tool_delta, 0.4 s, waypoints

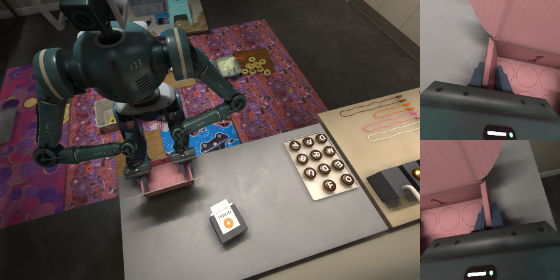R -322 920 255, 20 75 -64, -95 0 -30, 9. L -121 917 321, 19 75 -64, -96 0 -28, 27. Base. Camera 946, -2 88 48, 100 2 0

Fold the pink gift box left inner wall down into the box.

R496500502501500500492 L499496502500500501473 B500500500
